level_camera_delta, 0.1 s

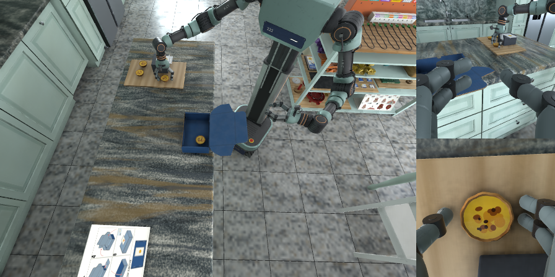R -274 998 979, 0 98 -18, -100 0 2, 76, tips 0 -47 145, 12 46 146, -12 46 146. L 348 781 572, -89 10 44, 44 2 90, 32, tips 0 25 145, 12 -24 146, -12 -24 147. Base. Camera 1910, 3 89 45, 100 -3 0

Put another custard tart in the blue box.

R500499500500500500499t500502500i500498500m500498500 L500500500500500500499t500500500i500500500m500501499 B500500500
